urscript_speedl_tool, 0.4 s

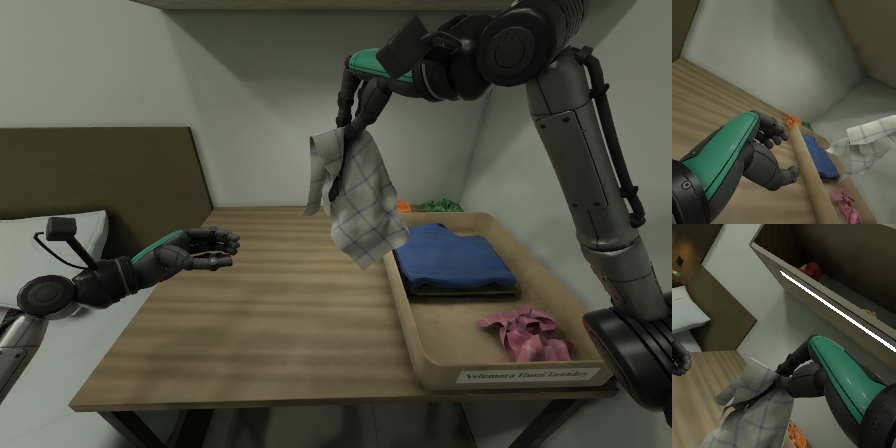R 16 87 387, -33 82 46, -48 -57 67, 0, tips 16 39 126, 22 49 125, 8 50 126, -13 47 122, -28 49 109. L -191 290 363, 97 19 12, 12 0 -99, 44, tips 15 -19 124, 21 -77 125, 4 -78 125, -13 -78 121, -28 -80 109. Base. Head 0 24. Camera 1294, 0 54 84, 100 0 0

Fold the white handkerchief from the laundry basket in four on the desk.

speedl(in_tool([-0.005, 0.012, 0.025, -0.01, -0.21, 0.31]), a=5) # right
rq_move(254) # right
set_thumb([0.000, 0.000, 0.000]) # right
set_index([0.000, 0.000, 0.000]) # right
set_middle([0.000, 0.000, 0.000]) # right
set_ring([0.000, 0.000, 0.000]) # right
set_little([0.000, 0.000, 0.000]) # right
speedl(in_tool([0.066, -0.025, 0.060, 0.20, 0.14, -0.02]), a=5) # left
rq_move(149) # left
set_thumb([0.000, -0.009, 0.000]) # left
set_index([0.000, 0.003, 0.000]) # left
set_middle([0.000, 0.004, 0.000]) # left
set_ring([0.000, 0.007, 0.001]) # left
set_little([0.000, 0.003, 0.000]) # left
set_base([0.000, 0.000, 0.000])
set_head([0.00, 0.00])
